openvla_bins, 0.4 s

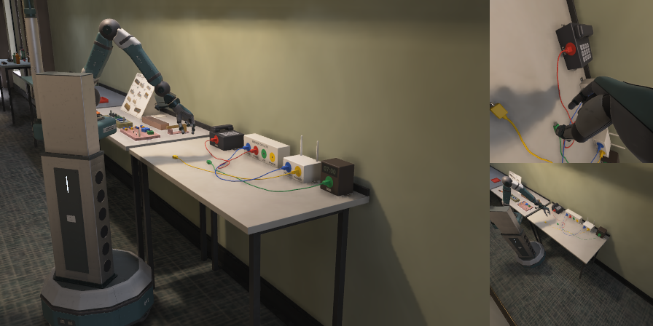R -277 -153 2398, 18 96 -20, 78 -2 63, 23, tips 15 20 125, 15 74 125, 6 43 74. Base. Camera 683, 0 -96 -29

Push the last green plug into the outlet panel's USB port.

135 134 123 128 131 129 62 128 128 128 128 128 128 128 128 128 128 128 128
